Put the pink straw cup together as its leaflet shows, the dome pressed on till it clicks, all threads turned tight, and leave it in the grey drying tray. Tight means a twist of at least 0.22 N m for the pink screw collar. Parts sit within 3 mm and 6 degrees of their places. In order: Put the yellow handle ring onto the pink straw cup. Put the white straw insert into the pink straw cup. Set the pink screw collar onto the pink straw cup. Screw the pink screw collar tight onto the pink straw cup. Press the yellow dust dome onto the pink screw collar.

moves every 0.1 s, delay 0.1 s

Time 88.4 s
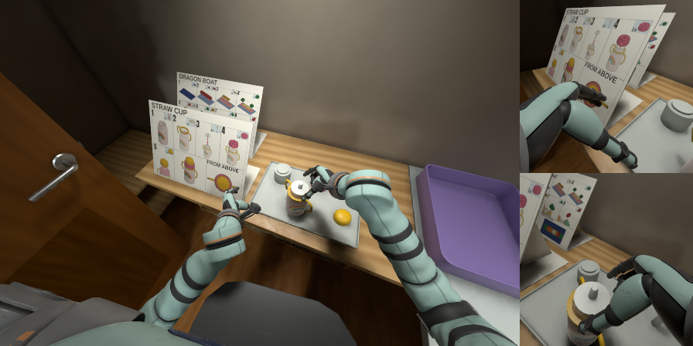C551 R535608326450586511519499598054t513494604i512585605m505537562e592610248 L491618319553567551570499429081t513510603i518411604m503410605e432623239 E514544

R534520536500483478500 L532509492507517490500e472492518
R532524537501482477500 L530515494507516491500e477493517
R530524535501482477500 L524520496505512493500e485495514
R526522531501484479500 L518522498503508495500
R513519521501488484500 L511519499
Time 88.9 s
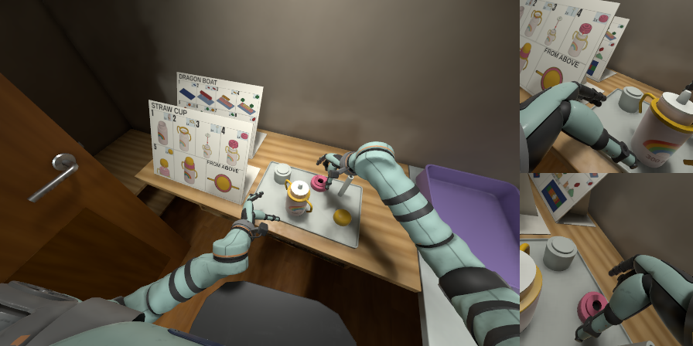C551 R554619345484599500486498599061t513489603i512589603m505537562e599597260 L507624316575552541549500413081t513510603i518411604m503410605e421620246 E514544

R500516510501493490500 L506514500501502499500
R496509502 L502507500
R497502499501499499500
L500499499
hold
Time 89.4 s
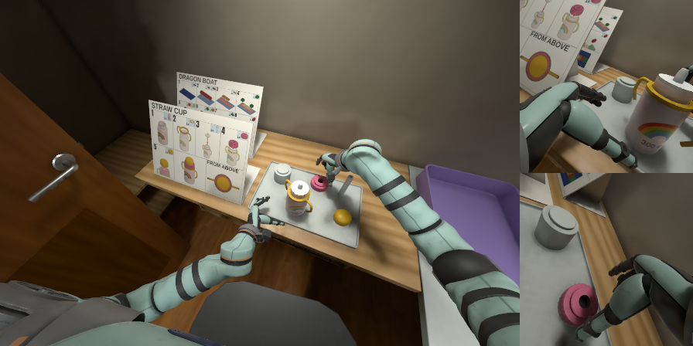C551 R557627351500600500474500597061t513489603i512589603m505537562e597595264 L511631316578549539545500411081t513510603i518411604m503410605e421620247 E514544

hold
hold
L499498499
L499497499
hold
hold
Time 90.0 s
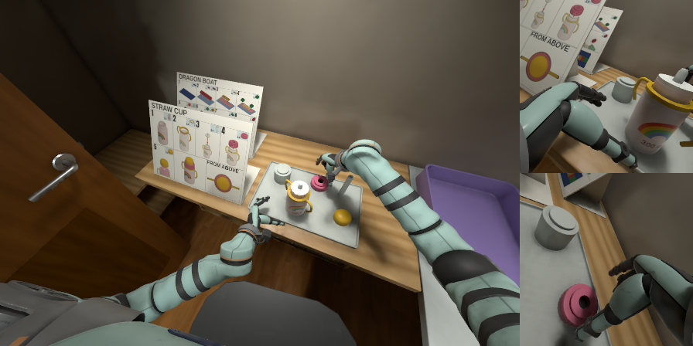C551 R557627351500600500474500596061t513489603i512589603m505537562e597595264 L511630316578549539545500411081t513510603i518411604m503410605e421620247 E514544

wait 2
Ri501500500m500500501
Ri502500500m500502513
Ri504500500m499514531
Ri504500501m498540540
Rm499549530
Rm500537513
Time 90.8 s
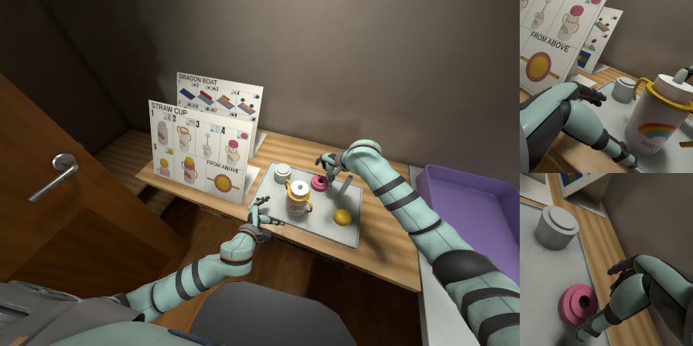C551 R557627351500600500474500596067t513489603i516589604m504548592e597595264 L511630316578549539545500411081t513510603i518411604m503410605e421620247 E514544

Rm500520501
Ri501500500m500509500
hold
hold
Rm500501500
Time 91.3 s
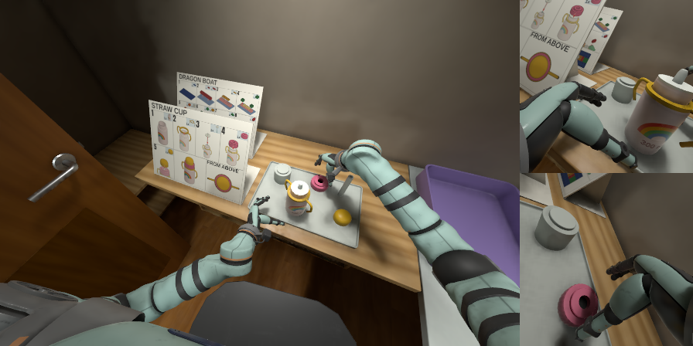C551 R557627351500600500474500596081t513489603i518588605m503589605e597595264 L511630316578549539545500411081t513510603i518411604m503410605e421620247 E514544

R500500499 L502500499
R500506499 L510506503
R501513499 L519513508e518504512
R501516499 L523514511
R501517498 L523511511
R500517498 L523506510
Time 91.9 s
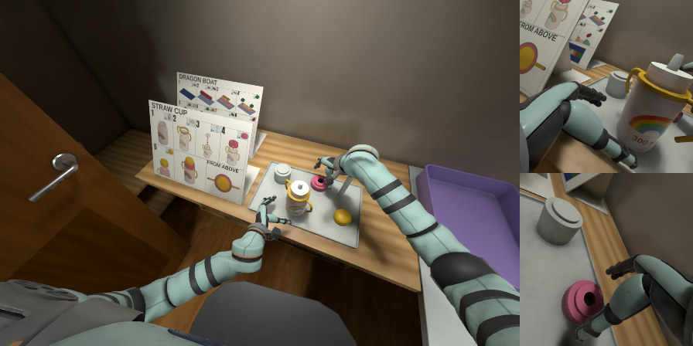C551 R558632351500600500474500596081t513489603i518588605m503590605e596597263 L518635319578549539545500411081t513510603i518411604m503410605e427622250 E514544

R500515498 L523503510
R499513498 L521502509e521500513
R500510498 L517501507e517499512
R500505499 L510500504
hold
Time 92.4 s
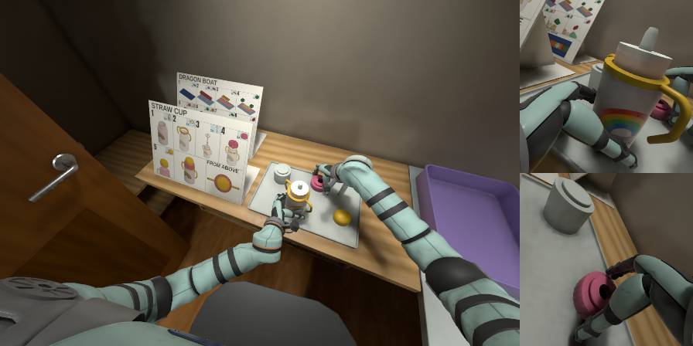C551 R558641351500600500474500596081t513489603i518588605m503590605e594599261 L530639325578549539545500411081t513510603i518411604m503410605e440623256 E514544

hold
hold
Rt500507501i500497500m500497500 Lt500498501i500502501m500503500
Rt500510501i500495500m500495500 Lt500495501i500505501m500505500
Ri500496500 Lm500505500
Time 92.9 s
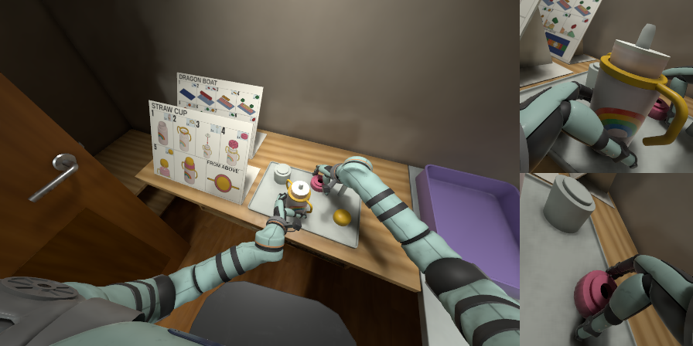C551 R558641351500600500474500596081t513492604i518585606m503589605e594599261 L531639325578549539545500411081t513509604i518412604m503412605e440623257 E514544

Rt500506500i500499499m500494500 Lt500494501i500506501m500505500
Rt500506501i500503499m500494501 Lt500494500i500505500m500505500
Rt500501500i500507498m500494500 Li500505500m500505500
Rm500494500 Lt500496500i500504500m500505500
Rm500495500 Lt499500500i500499500m500505500
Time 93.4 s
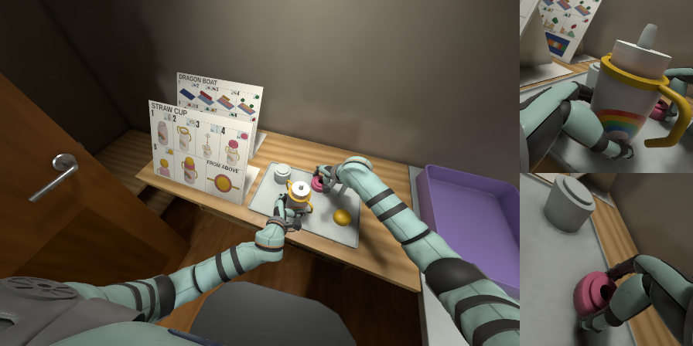C551 R558641351500600500474500596070t513500604i518583606m503582605e594599261 L531639325578549539545500411069t513501604i518420605m504419605e440623257 E514544

Rm500494500 Lm500501500
Rm500494500 Lt500485501i500509501m500504500
Rm500495500 Lt502470499i500519501m500508500
Rm500495500 Lt503460494i499526499m500513499
Rt500515501i500494502
Rt501530498i500484503m500493499 Lm500513499
